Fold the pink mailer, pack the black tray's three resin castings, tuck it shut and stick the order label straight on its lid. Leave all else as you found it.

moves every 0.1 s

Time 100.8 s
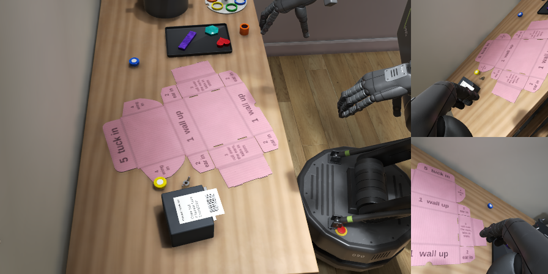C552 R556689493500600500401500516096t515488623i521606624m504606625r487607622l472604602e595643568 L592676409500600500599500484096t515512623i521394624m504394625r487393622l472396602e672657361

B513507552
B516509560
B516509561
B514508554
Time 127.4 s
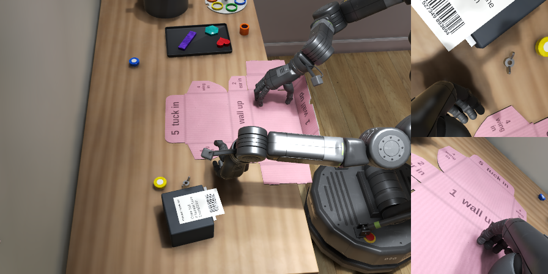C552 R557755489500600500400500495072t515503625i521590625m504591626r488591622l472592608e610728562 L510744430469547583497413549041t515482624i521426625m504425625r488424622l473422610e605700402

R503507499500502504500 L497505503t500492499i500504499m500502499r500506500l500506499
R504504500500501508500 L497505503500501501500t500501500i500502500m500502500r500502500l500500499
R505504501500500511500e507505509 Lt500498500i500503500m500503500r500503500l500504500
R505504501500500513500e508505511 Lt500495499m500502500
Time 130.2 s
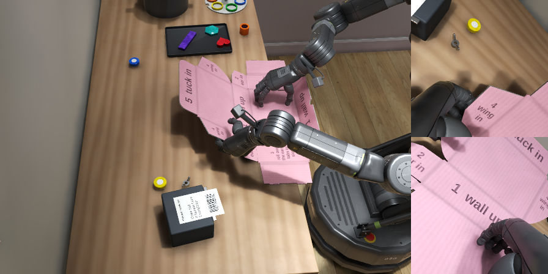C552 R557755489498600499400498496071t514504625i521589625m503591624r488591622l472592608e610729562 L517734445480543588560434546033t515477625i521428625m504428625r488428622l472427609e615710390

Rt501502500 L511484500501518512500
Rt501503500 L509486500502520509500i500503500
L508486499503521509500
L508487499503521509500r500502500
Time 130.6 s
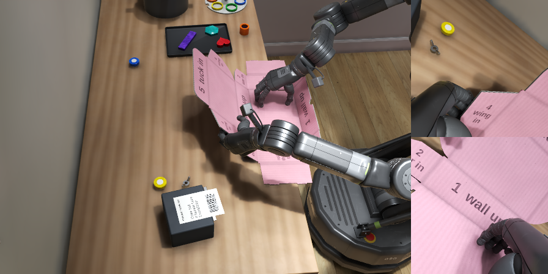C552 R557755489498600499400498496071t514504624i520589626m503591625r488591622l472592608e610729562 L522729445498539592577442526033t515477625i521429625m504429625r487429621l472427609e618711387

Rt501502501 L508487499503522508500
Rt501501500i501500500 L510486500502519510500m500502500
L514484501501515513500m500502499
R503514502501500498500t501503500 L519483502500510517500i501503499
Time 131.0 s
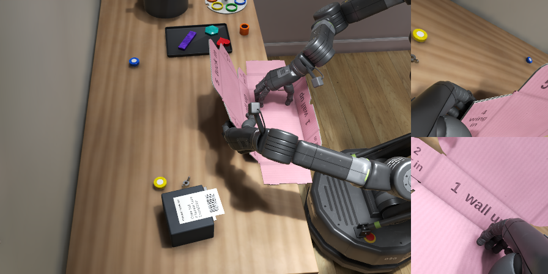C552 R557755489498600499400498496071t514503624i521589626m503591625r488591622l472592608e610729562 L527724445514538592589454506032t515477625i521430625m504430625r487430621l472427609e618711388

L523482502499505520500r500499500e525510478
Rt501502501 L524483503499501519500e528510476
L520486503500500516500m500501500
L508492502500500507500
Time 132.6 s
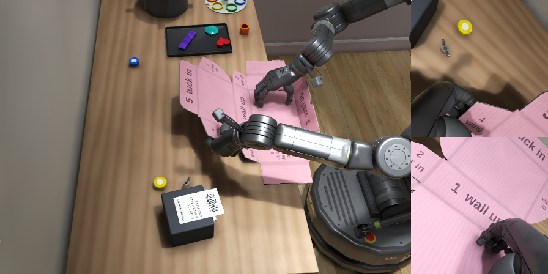C552 R557755489499600499400499496071t514503624i521589625m503590625r488591622l472592608e610729562 L509733444485540590551425542032t515477625i521430625m504430625r487429622l472427609e608703397

L487513501497481490500
R503508502 L491509501498487493500
R502497502 L495504500499493496500
R500488510501499499500
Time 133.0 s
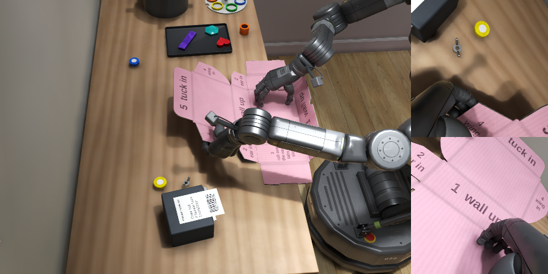C552 R558754489500600500400500496071t515504624i521589625m504591625r488591622l472592608e610729561 L505737444474544586537422551032t515477625i521430625m504430625r487429622l472427609e606702401

R498479523500497500500e498488522
R497479539500496500500t500499500i500501500e503486537
R497488550500495500500e512487547 L503498501
R496496556500494500500
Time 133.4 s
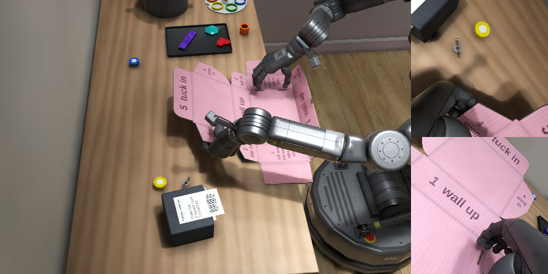C552 R556749505500600500400500490071t515504624i521590625m504591626r488591622l472592608e611724573 L505737444474544586538423551032t515477625i521430625m504430625r487429622l472427609e606702401

R496499557500493500500
R496500557500493500500
R496499556500494500500
R497504551500495500500
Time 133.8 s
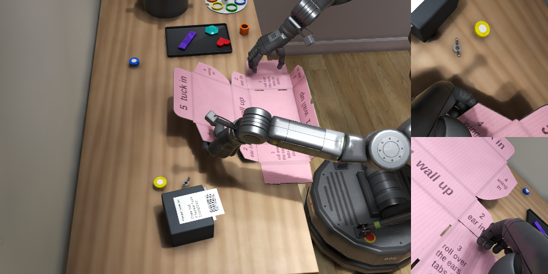C552 R554749526500600500402500482071t515504624i521590625m504591626r488591622l472592608e621719592 L505737444475544586538423551032t515477625i521430625m504430625r487429622l472427609e606701401

R497513540500496500500
R499519526
R501517512 Ll500500501
R502514504
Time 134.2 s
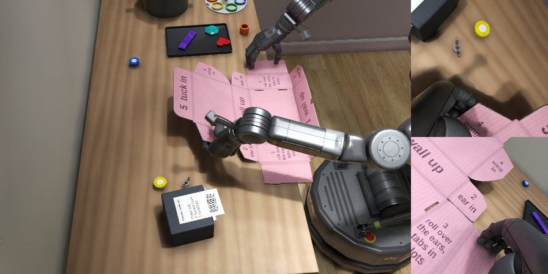C552 R553755536500600500402500479071t515504624i521590625m504590625r488591622l472592608e628717600 L505737444475544586538423551032t515477625i521430625m504430625r487429622l472427609e606701401

R502512501
R503513501
hold
hold
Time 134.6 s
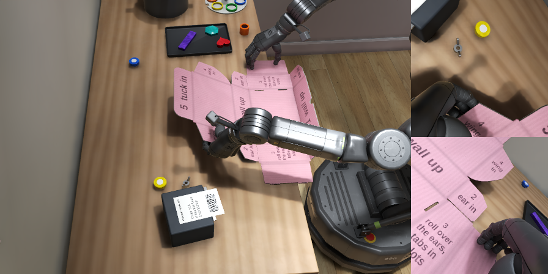C552 R553755536499600500402499479072t515503624i521590625m505589625r488591622l472592608e629717600 L506737444474544586538423551032t515477625i521430625m504430625r487429622l472427610e606701401

Rm499501501 Ll500500499
R504513501m499502501
Rt501501501 Ll501501499
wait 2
Rm499502501 L499500500
hold
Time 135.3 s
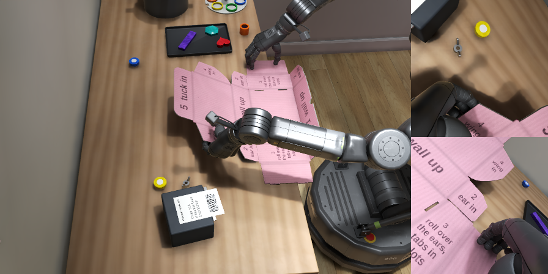C552 R553755535499600500402499479071t515503625i521590625m504590625r488591622l472592608e629717600 L505737444474544586538423551032t515477625i521430625m504430625r487429622l473427609e605701402

hold
Ri501500500m499503501 Ll499500500
hold
Rm499503502 L501499501500501500500
R503513501500501499500t502500500 L504495501501505503500
R503513501500502499500 L507491501501509506500
R504513501500503499500i499500500 L511486501501515509500e508503484
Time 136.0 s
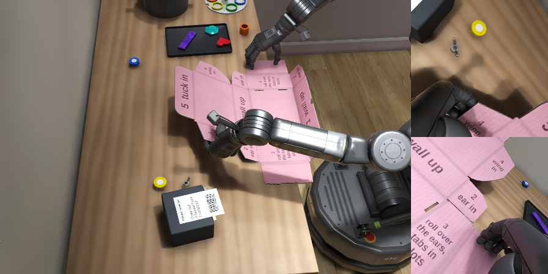C552 R553755535499600500402499479072t514503624i522590625m504589625r488591622l472592608e629717600 L507735444478543588543424548032t515477625i521430625m504430625r487429622l472427609e606702400

R504513502500504499500e502503500 L514483501502519512500e509503483
Rm499504501 L515482500502521513500l500500501
Rt504500501 L515482501503521513500
L515482502502521513500
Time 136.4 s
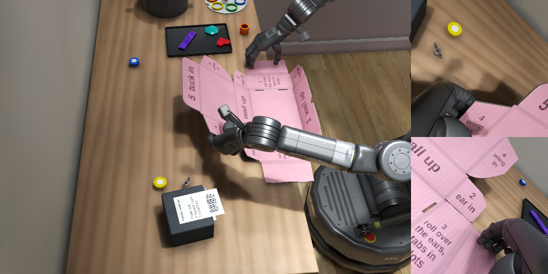C552 R553755536499600499402498482072t513503624i521590625m504591625r488591622l472592608e629717600 L513729445495538592566432532032t515477625i521429625m504429625r487429622l472427610e610703394

Rt505501501 L515482502502521513500
L515482502502521513500
L516483502502520513500l500500499
Rt505501500 L522483503501514517500i500501500
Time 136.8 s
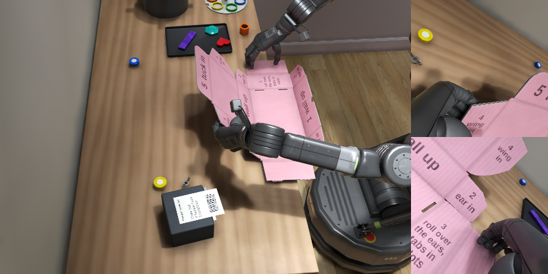C552 R553755536499600499402499482073t513503625i521590625m504592625r488591622l472592608e629717600 L520722445514536592582444509033t515477625i521429625m504429625r487429622l472427610e611704393

Rt506501500m498501501 L528482505500508521500
L534483506499502524500i500502500
Rm498501501 L537485507499501525500
Rt507501500m499500501 L539490507500500525500e544519469
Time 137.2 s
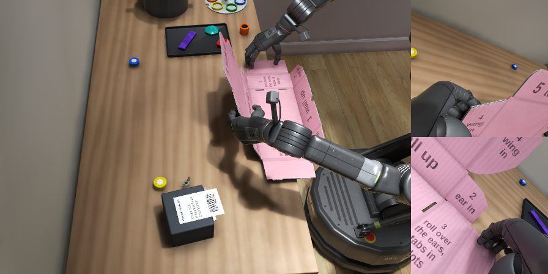C552 R553755536499600500402499481073t513503624i521590625m504592625r488591622l472592608e629717600 L531716446508541591596471505033t515477625i521429626m504429625r487429622l472427609e623712382

L539494506500501525500e544517473
L540499506499501525500
Rt507502501m498499502 L540502506499501524500i500502500m501501501
Rt508502501 L540506505500500524500
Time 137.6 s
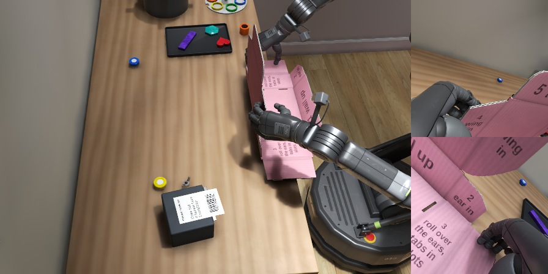C552 R553755536498600500402498481073t514503624i521590625m504592625r488591622l472592608e629717600 L546715448494543590600505504033t515477625i521429626m504429625r487429622l472427609e641718372

L539510504500500524500i501502499m501501500
L539514504499501524500
Rt508502501m498498501 L538517504499501523500
L537520504499501521500i500501500
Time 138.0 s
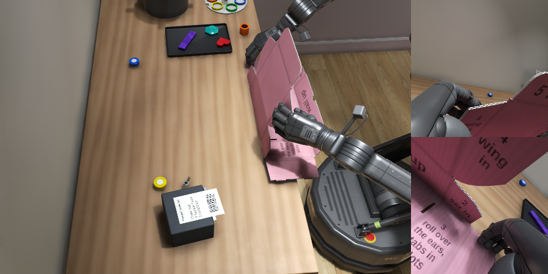C552 R553755536498600499402498481073t517502624i521590625m504591626r488591622l472592608e629717601 L561720449481540590593536503032t515477625i522430625m505430625r487429622l472427609e659725369

L535523503500500519500
L532527503499500517500m499500500
Rt503505500 L529530502499500516500i499502500
Rt502506500 L523526502499500514500
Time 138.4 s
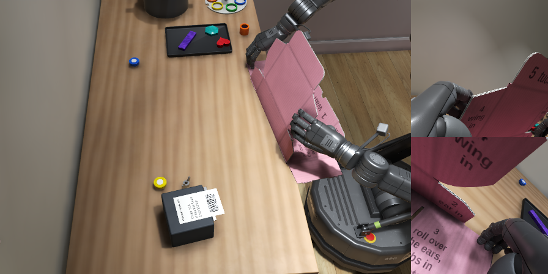C552 R554755536498600499402498482074t518501625i521590625m503590626r488591622l472592608e629717601 L574729449472535589582557503032t515477625i522429625m504430625r487429622l472427609e678740382

Rm500500501 L517521501500500511500
Rt501506501 L508512501500501506500
Rt500506501 L502506501
Rt500507501 Li499504500
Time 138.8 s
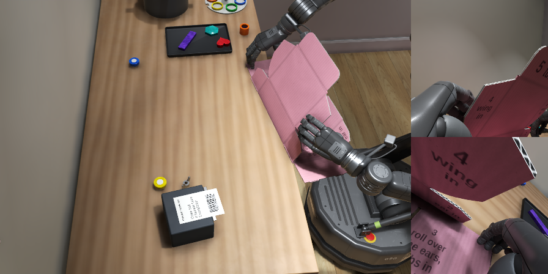C552 R554755536498600499402498482073t518501624i521590625m503590625r488591622l472592608e629717600 L579734450469531590575566503033t515477625i521428626m504430625r487429622l472427609e685747394

Rt499507500m500500501 L497500501i499504499
Rm500501500 L489492501500500495500
Rt498508500m501501500 L480482500500500489500
L469473500500500483500
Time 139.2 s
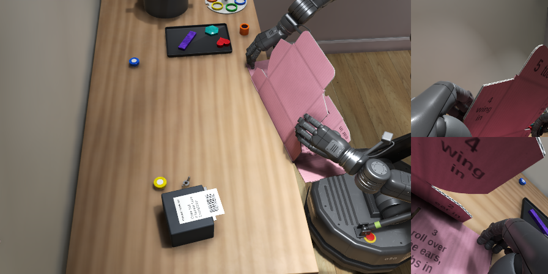C552 R554755536499600499402498482074t517502624i521590625m504591625r488591622l472592608e629717600 L576731450471533590579561503031t515477625i520431625m504430625r487429622l472427609e681744388

Rt498508501 L463468500500501480500i501501500
Rm500499501 L458469499501500478500
Rt499509501 L455473498501499476500i501500500
L452478497501499474500
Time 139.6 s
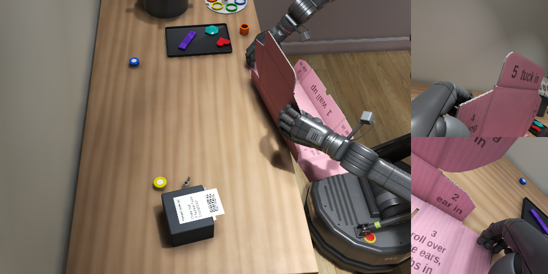C552 R554755535499600499402499482074t516502624i521590625m504591625r488591622l472592608e629717600 L561720449482539590593536503031t515477625i521432625m504430625r487429622l472427609e658723368

Rt498510501m500499502 L451483497501499472500i500499501
L450489496501499470500
R501513501m499499502 L451494496500499470500i500499500
Rt498510500 L452500494500500470500i500499500
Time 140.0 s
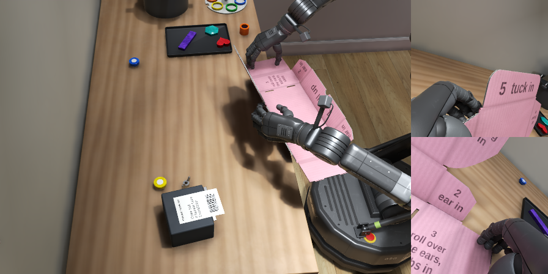C552 R554755535499600499402499482073t516502625i521590625m504591625r488591622l472592608e629717600 L544716447497542591600498504031t515477625i521431626m504430625r487429622l472427609e638715372

L454506492501500470500
Rt498511500 L458513485501500470500
L463520477500500472500
R501507502t498512500 L473523466500500477500
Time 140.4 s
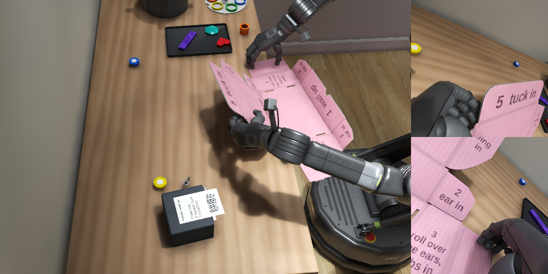C552 R554755535498600499402498482074t515502624i521590625m504590625r488591622l472592608e629717600 L528719442514538591592460503032t515477625i521430626m504430625r487429622l472427609e620707383

R499497502m500499501 L487523458500499485500
R500488493501497499500 L500521461495501495500
R505480476501490499500t500501500 L509518475487506505500
R511479458500484500500t501493500m500500499 L514515489481510511500
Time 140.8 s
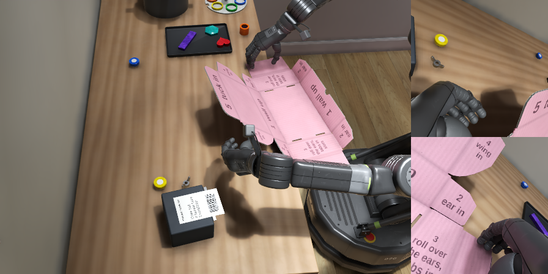C552 R554752532500600500403500478062t513513624i521590625m504590626r488591622l472592608e626717599 L526728428521542588587450503032t515477625i521430626m504430625r487429622l472427609e616704384

R515487447500480500500t502491500m500501499 L515515496479512513500e510498487
R516496442500479500500 L514516497479512513500
R515500441500478500500 L513516498479513513500
R513504447499480500500 L514516498479513513500
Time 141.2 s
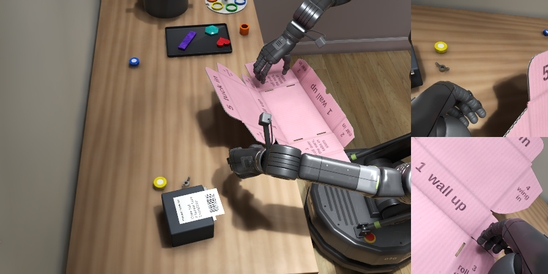C552 R559749511500600501412500452071t515504624i521590625m504590625r488591622l472592608e618719589 L531735426524568569594467500032t515477625i521430626m504430625r487429622l472427609e620704380

R511513458499485500500t500499500 L514516498479512513500
R508518473499491500500 L514515498480511512500
R505517489 L512513499482510511500
R502513499 L509509500487508508500
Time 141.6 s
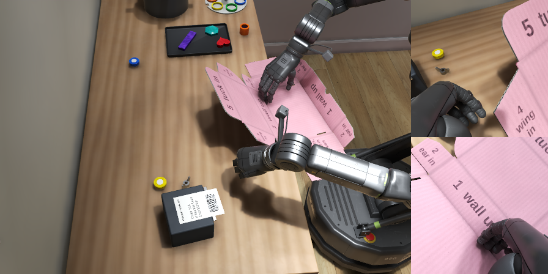C552 R562754499500600500420500440072t515503624i521590625m504590625r488591622l472592608e616723582 L536742424520587545598482492032t515477625i521430626m504430625r487429622l472427609e625704375

R502512503500500500500 L505504500
R502512503e503500503
hold
hold
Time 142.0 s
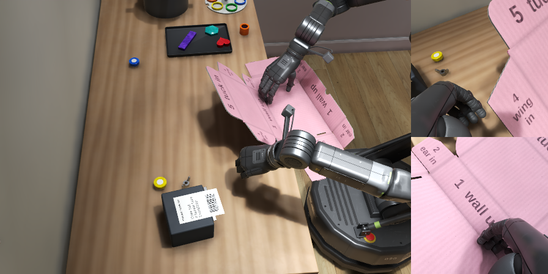C552 R562755499498600499421498439072t515503624i521590625m504590624r488591622l472592608e616723583 L537743423518590539598485490032t515477625i521430626m504430625r487429622l472427609e625704375

Rm501501501
Ri501500500
Rt500501500m501501502 L500499500
R500512504501502498500 L502495493501498500500
R497512504501503498500 L504491485502496499500
